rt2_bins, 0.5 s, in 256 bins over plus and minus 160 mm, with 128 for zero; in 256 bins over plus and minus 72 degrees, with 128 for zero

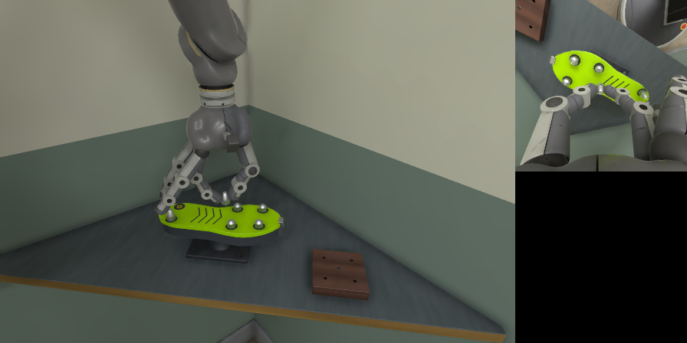R 513 181 146, 0 0 -100, -96 29 0, 10, tips 0 -19 176, 30 117 164, 0 15 178, -30 110 168. Base. Camera 294 -288 461, 47 75 -47, 84 -54 -1

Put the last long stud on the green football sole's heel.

0 86 191 126 129 127 164 255 128 128 128 128 128 128 128 128 128 128 128 128 128 128 128
